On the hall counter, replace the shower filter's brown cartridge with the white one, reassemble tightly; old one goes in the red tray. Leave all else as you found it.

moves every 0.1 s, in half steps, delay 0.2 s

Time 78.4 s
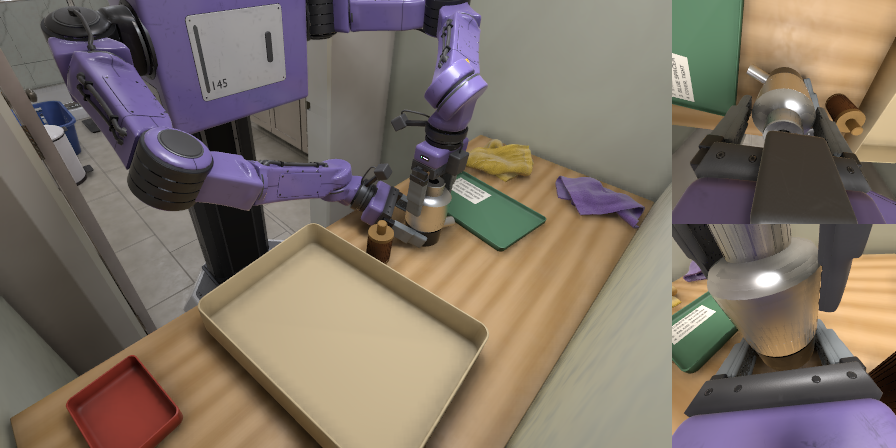C541 R551621388589536472470500405077e446564353 L549603389501600500426501433088e562535470

L498500501500408500500
L498498501500444500500
L498498501500478500460
L498498501500520500460e503510505
L500500500500554500460
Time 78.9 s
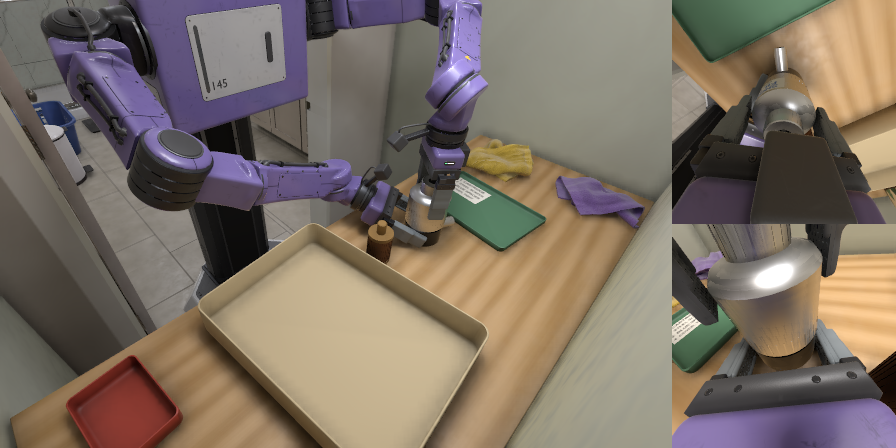C541 R551621388589536472470500405077e446564353 L549603389500600501505501400088e561529469

L500500500500590500490e506528508
L500500500500616500490
L498500501500632500490e505530506
L498500501500636500500
L498500501500636500500e504534509
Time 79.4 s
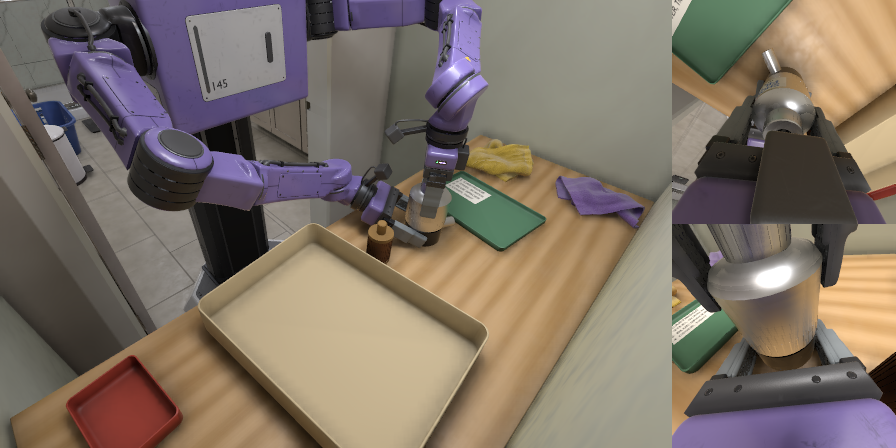C541 R551621388589536472470500405077e446564353 L549603389500600501476501403079e561532470

L500500500500636500500
L500500500500638500500e504536505
L500500500500638500500
L498500501500638500500e501528502
L498500501500636500500
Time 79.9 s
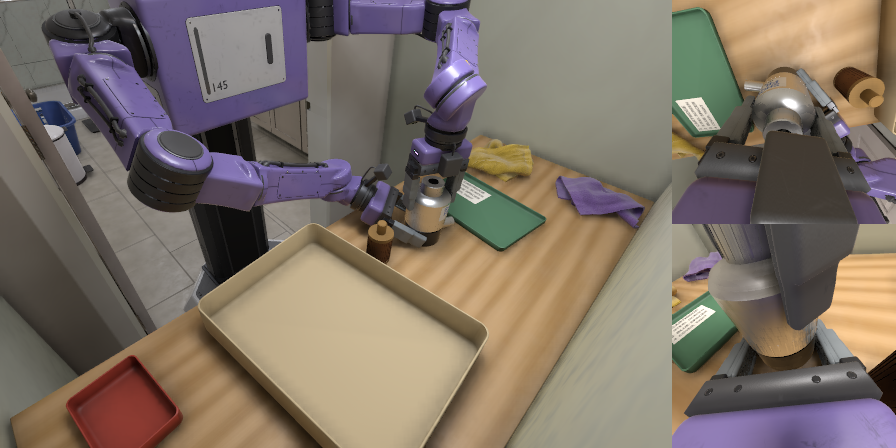C541 R551621388589536472470500405077e446564353 L549603389501600500402501481079e562539471

L498500501500636500500e500532504
L500500500500636500500
L498500501500638500500e498532501
L498500501500638500500
L498500501500638500500e497532504
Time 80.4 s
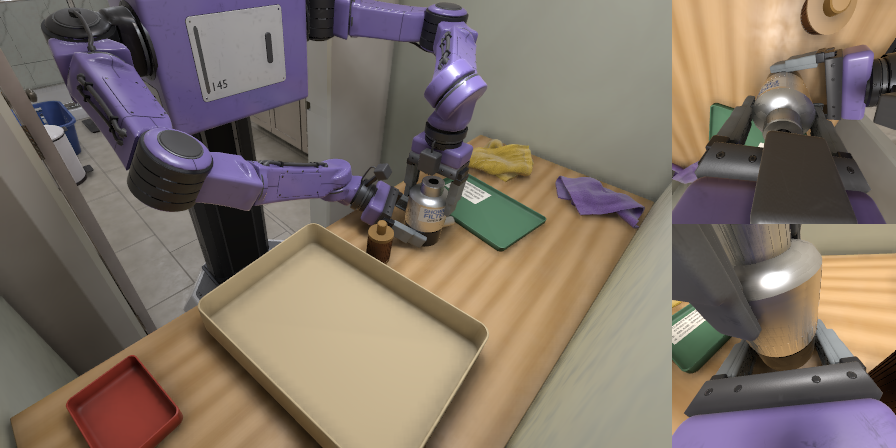C541 R551621388589536472470500405077e446564353 L549604389501600500427501568079e562545472

L498500501500636500500
L498500501500636500500e496532500
L498500501500636500500
L498500501500638500500e495530498
L498500501500638500500
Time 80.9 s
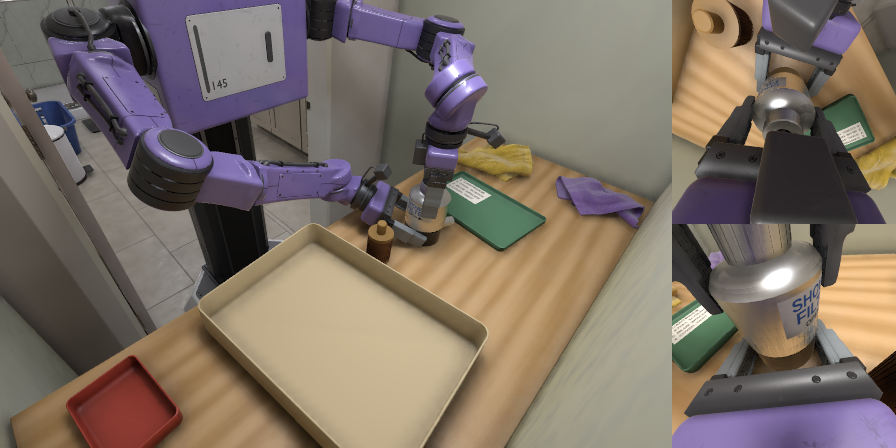C541 R551621388589536472470500405077e446564353 L549604389500600499531501595079e562551472

L498500501500638500500e493532499
L498500501500636500500
L498500501500636500500e491530495
L499500503500632500500
L499500503500616500500e492526497
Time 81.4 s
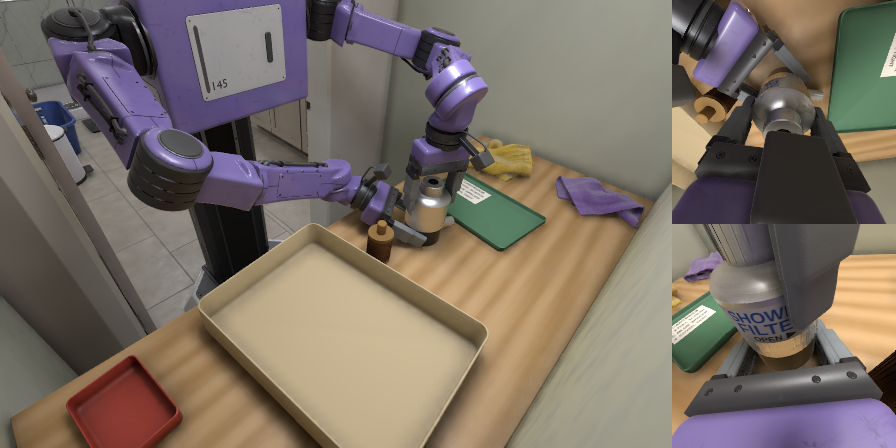C541 R551621388589536472470500405077e446564353 L549604389500600500598500520079e560557472

L499500503500592500500
L498500501500556500500
hold
hold
hold
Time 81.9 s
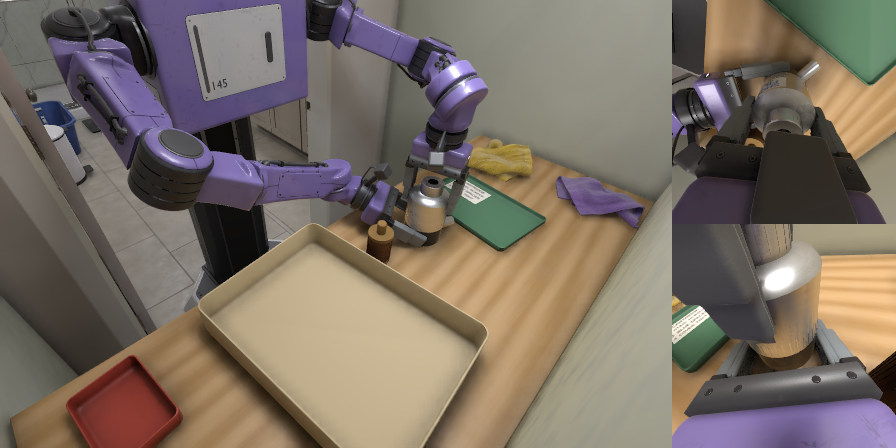C541 R551621388589536472470500405077e446564353 L549604389499600500584500446079e559562471

L500498500500476500510
L500498500500446500509e503492501
L500498500500408500500
L498500501500384500500e505482502
L499500503502370499500
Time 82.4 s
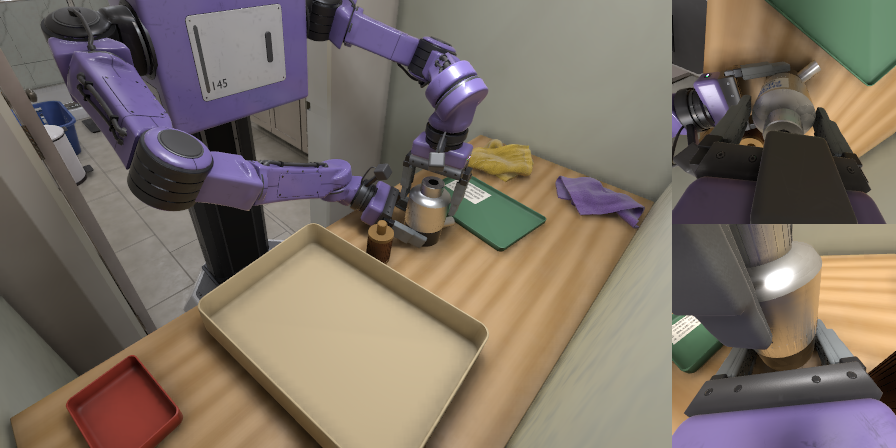C541 R551621388589536472470500405077e446564353 L549604389500600500588500452089e559561471

L498498501500364500500e507474501
L498498501500364500500
L498498501500364500500e505478502
L500498500500364500500
L500498500500362500500e504476498
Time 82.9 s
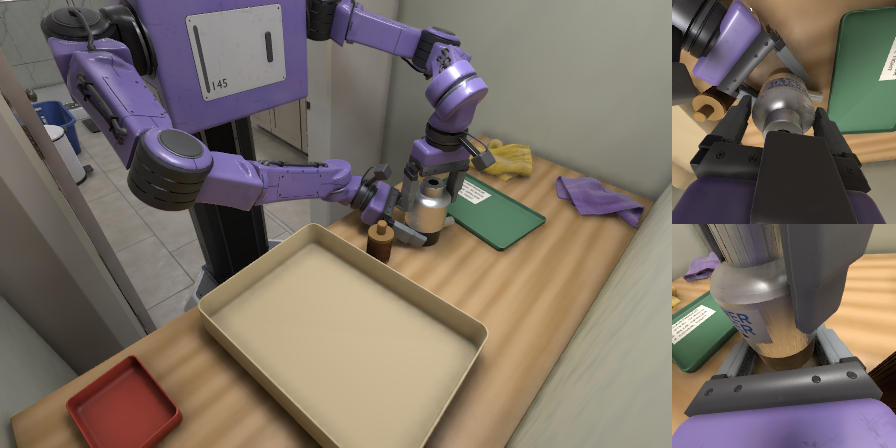C541 R551621388589536472470500405077e446564353 L549604389500600500590501543088e561556472

L500500500500362500500
L498498501500362500500e504474498
L498498501500364500500
L498498501500364500500e502476495
L498500501500364500500
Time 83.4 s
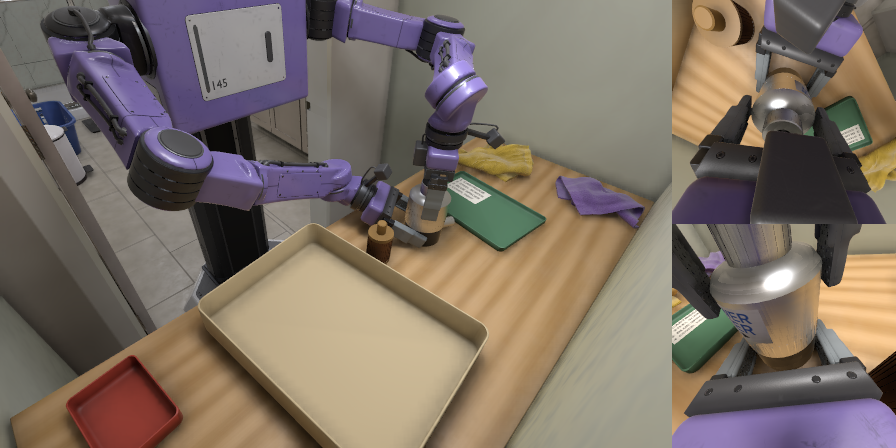C541 R551621388589536472470500405077e446564353 L549604389500600499508501600088e562550472

L498500501500362500500e501476497
L500498500500364500500
L500498500500364500500e500474496
L500498500501364502500e500476496
L498498501501362502500
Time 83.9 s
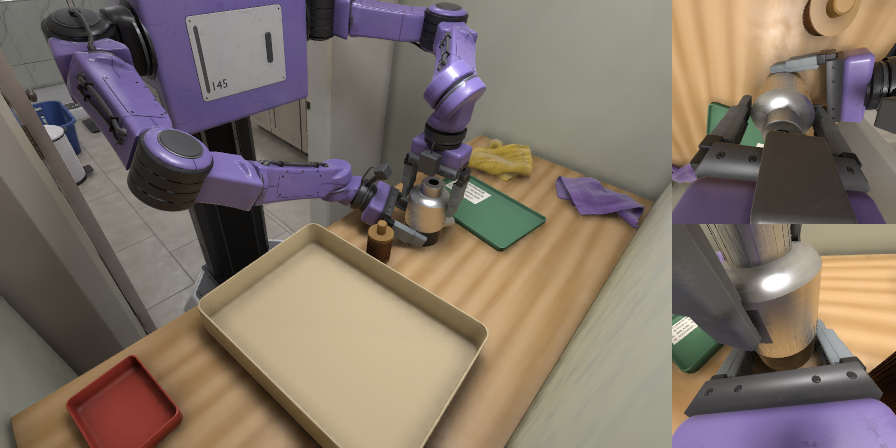C541 R551621388589536472470500405077e446564353 L549604389501600499418501558088e562544472

L498498501500362500500e499474498
L498500501502364499500
L498500501502364499500e497472493
L500498500500364500500e497474493
L498498501500362500500
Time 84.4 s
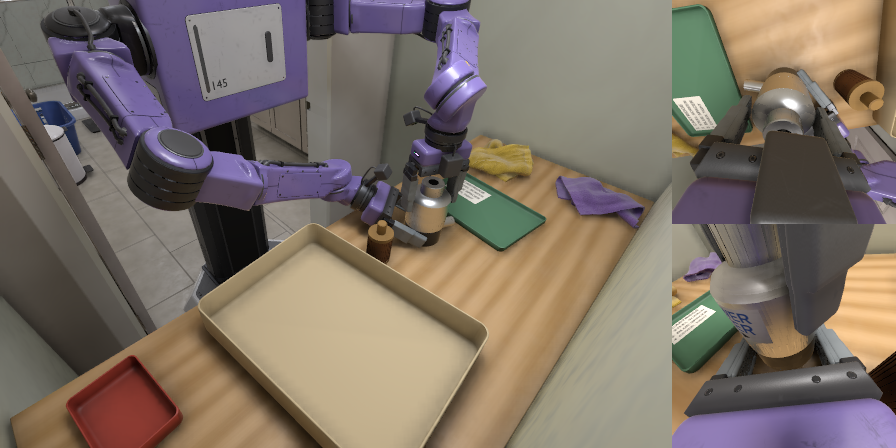C541 R551621388589536472470500405077e446564353 L549604389501600500409501459088e562538471

L499498503500366500500e496472497
L498498501500384500500
L498498501500408500500
L498498501500446500500
L498500501500478500460e500500500
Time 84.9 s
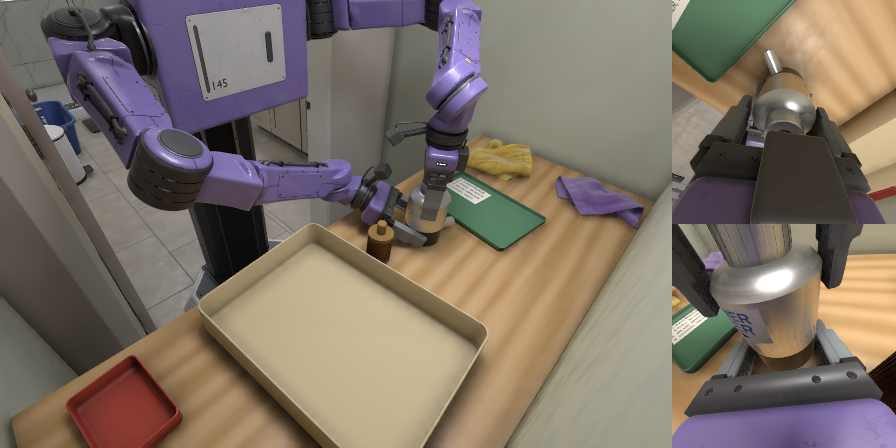C541 R551621388589536472470500405077e446564353 L549604389500600501487501401088e561531470

L498500501500520500460
L500500500500552500460
L501500502500590500490e504524505
L500500500500616500490
L498500501500632500490e505534506
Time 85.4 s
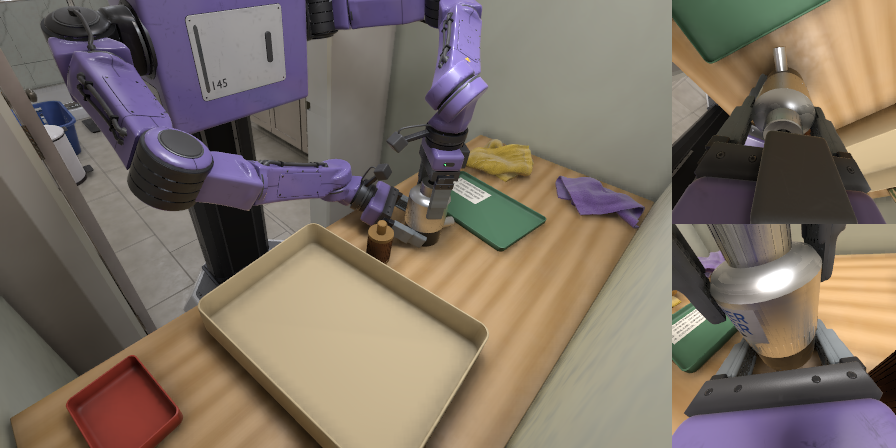C541 R551621388589536472470500405077e446564353 L549604389500600501498501400079e561530469

L498500501498636501500
L498500501498638501500e504532509
L498500501498638501500
Re497502499 L498500501500638500500e503534505
L500500500500636500500
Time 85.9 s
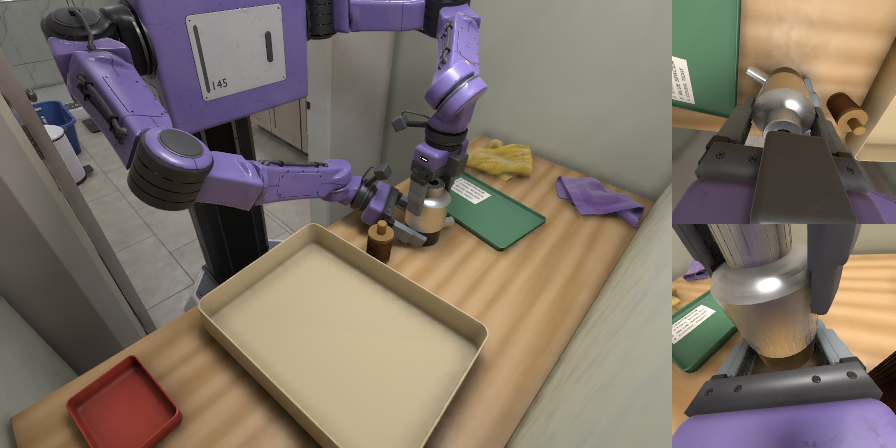C541 R551621388589536472470500405077e446564353 L549604389500600500418500443079e562536471

Re498502501 L498500501500636500500e502534504
L498500501500636500500
L498500501500638500500e500530504
L498500501500638500500
L498500501501638502500e498528501
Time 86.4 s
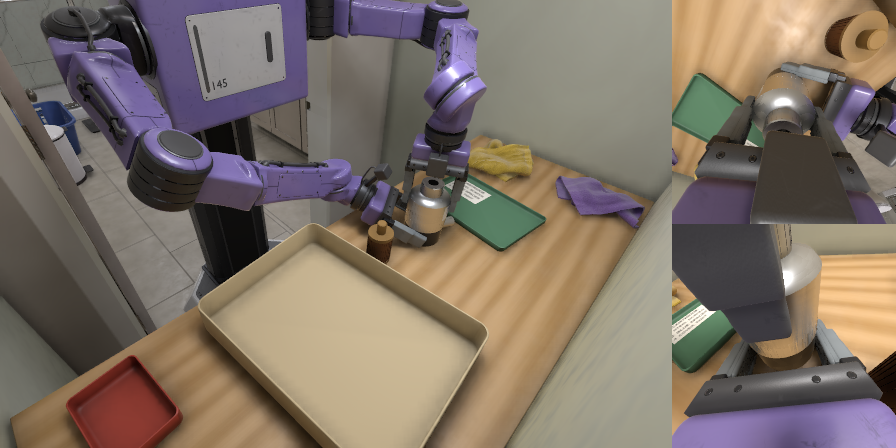C541 R551621388589536472470500405077e446564353 L549604389501600500409501542079e562543471

L498500501500638500500
L498500501501638502500e496534502
L498500501500634500500
L498500501500616500500
L498500501500596500500e497516499
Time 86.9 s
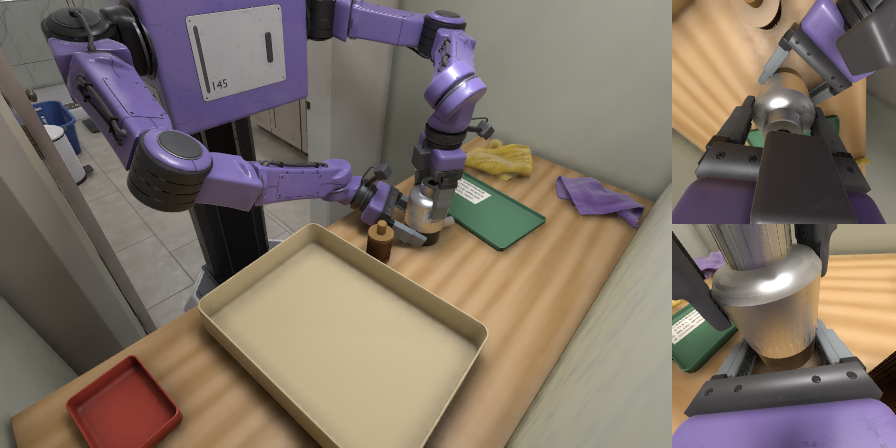C541 R551621388589536472470500405077e446564353 L549604389500600499491501600079e562549472

L498500501500578500500
L498500501500572500500e496518497
L498500501500570500500
L498500501500568500500
L499500503500570500500e496516497
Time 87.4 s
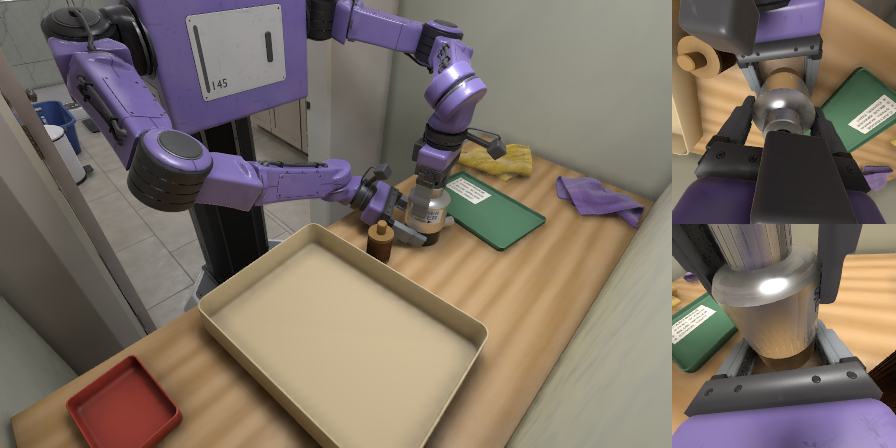C541 R551621388589536472470500405077e446564353 L549604389500600499557501582079e561553472

L498500501500570500500
L498500501500568500500
L498500501500568500500e496514495
L499500503500572500500
L498500501500568500500
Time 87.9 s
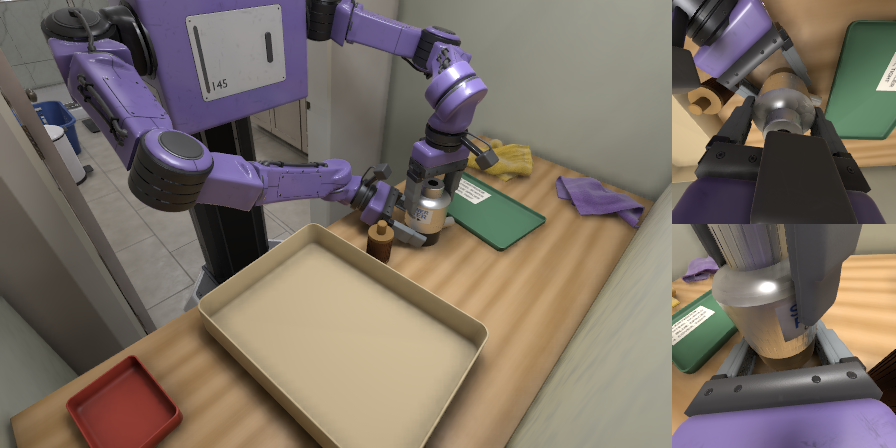C541 R551621388589536471469500405078e446564353 L549604389500600499592501539079e561556472

L499500503500548500500
L498500501502526499500
hold
hold
hold
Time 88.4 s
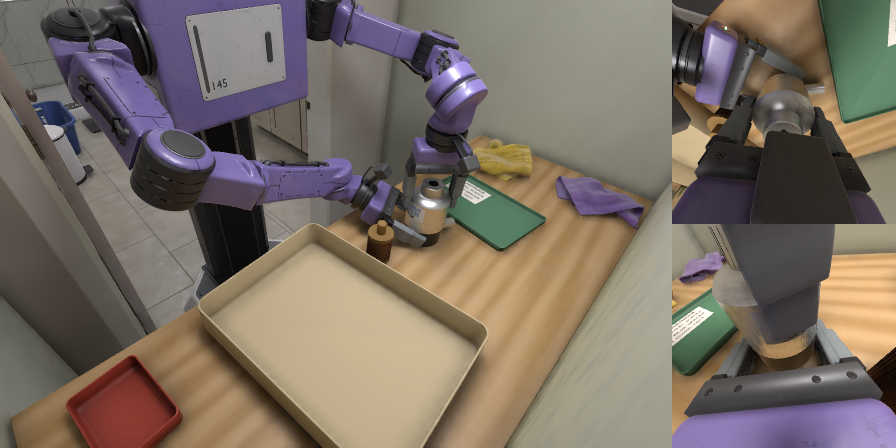C541 R551621388588536469467500406077e446564354 L549605389499600500600501502079e560558472

L498500501500526500500e496514502
L498500501500546500500
L498500501500562500500
L498500501500564500500
L498498501498550501500
